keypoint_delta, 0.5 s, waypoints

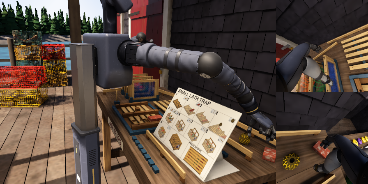R 587 458 883, -2 100 9, 92 5 -40, 63, tips 15 8 124, 24 86 125, 6 86 125, -10 40 66, -21 39 60. L 117 213 1595, 0 100 0, -81 0 -58, 96, tips 15 12 123, 23 -106 124, 6 -106 125, -10 -40 67, -22 -39 59. Base. Camera 545, 0 27 96, 100 -2 0

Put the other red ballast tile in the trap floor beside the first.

R536530460514500519502500481t500500500i500500500m500500500r500500500l500500500 L501500500500499500499500500t500500500i499500500r500500500l500500500 B500500500
